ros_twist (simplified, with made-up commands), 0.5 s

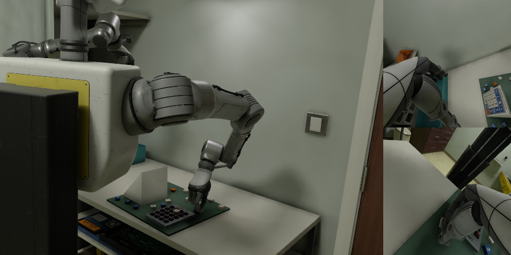R 568 -190 41, 0 0 -100, -99 16 0, 4, tips 17 36 122, 18 65 125, 7 47 73, -11 44 64. L 591 160 493, 0 0 -100, -100 0 0, 104, tips 9 10 133, 25 -112 135, 6 -113 135, -11 -113 131. Base. Camera -667 -537 621, 93 30 -20, 32 -94 7

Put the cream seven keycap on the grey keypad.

right_twist: {linear: {x: -0.028, y: 0.099, z: 0.042}, angular: {x: 0.00, y: -0.01, z: -1.63}}
right_gripper: {position: 0.000}
right_thumb: {thumb_x: 0.000, thumb_y: 0.000, thumb_z: 0.000}
right_index: {index_x: 0.000, index_y: 0.000, index_z: 0.000}
right_middle: {middle_x: 0.000, middle_y: 0.001, middle_z: -0.005}
right_ring: {ring_x: 0.000, ring_y: 0.001, ring_z: -0.002}
left_twist: {linear: {x: 0.000, y: -0.001, z: 0.000}, angular: {x: 0.00, y: 0.00, z: 0.00}}
left_gripper: {position: 0.104}
left_thumb: {thumb_x: 0.000, thumb_y: 0.000, thumb_z: 0.000}
left_index: {index_x: 0.000, index_y: 0.000, index_z: 0.000}
left_middle: {middle_x: 0.000, middle_y: 0.000, middle_z: 0.000}
left_ring: {ring_x: 0.000, ring_y: 0.000, ring_z: 0.000}
cmd_vel: {linear: {x: 0.000, y: 0.000}, angular: {z: 0.000}}
